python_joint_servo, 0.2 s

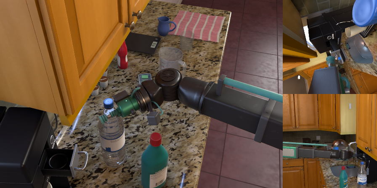R joints 18 87 110 110 78 -59 5, 858 -91 318, 74 64 -21, -17 -11 -98, 40. Torso joints 702. Camera 640 349 867, 18 -70 -69, -97 -25 0
arm.servo_j([0.311, 1.510, 0.110, 0.110, 1.365, -1.026, 0.084])
arm.gripper.move(0.040)
torso.move(0.702)

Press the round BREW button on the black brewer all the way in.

arm.servo_j([0.281, 1.499, 0.120, 0.120, 1.368, -0.996, 0.085])
